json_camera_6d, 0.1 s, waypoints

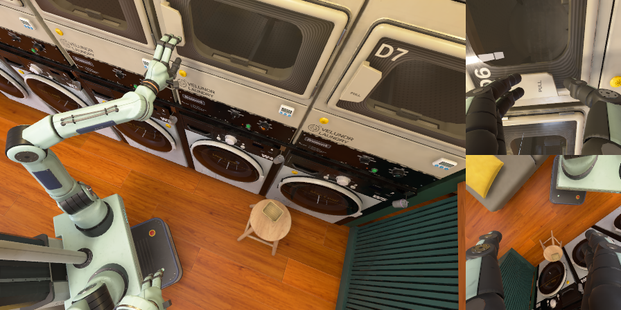R -213 460 756, -4 43 90, -40 -83 38, 152, tips 0 -92 177, 15 90 178, -15 90 178. L -215 -389 929, 36 -83 42, -7 43 90, 79, tips 0 51 177, 15 -51 179, -15 -50 178. Camera 2194, 4 -43 -90
{"right": {"position": [-0.213, 0.460, 0.756], "rotation": [-0.916, 0.346, -0.203, -0.399, -0.834, 0.380], "gripper": 0.152, "thumb": [0.000, -0.092, 0.177], "index": [0.015, 0.090, 0.178], "middle": [-0.015, 0.090, 0.178]}, "left": {"position": [-0.215, -0.389, 0.929], "rotation": [0.930, 0.355, -0.097, -0.070, 0.428, 0.901], "gripper": 0.079, "thumb": [0.000, 0.051, 0.177], "index": [0.015, -0.051, 0.179], "middle": [-0.015, -0.050, 0.178]}}

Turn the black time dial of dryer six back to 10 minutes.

{"right": {"position": [-0.213, 0.460, 0.756], "rotation": [-0.916, 0.346, -0.203, -0.399, -0.834, 0.380], "gripper": 0.152, "thumb": [0.000, -0.092, 0.177], "index": [0.015, 0.090, 0.178], "middle": [-0.015, 0.090, 0.178]}, "left": {"position": [-0.164, -0.317, 0.979], "rotation": [0.912, 0.407, -0.040, -0.141, 0.404, 0.904], "gripper": 0.079, "thumb": [0.000, 0.051, 0.177], "index": [0.015, -0.050, 0.178], "middle": [-0.015, -0.050, 0.178]}}
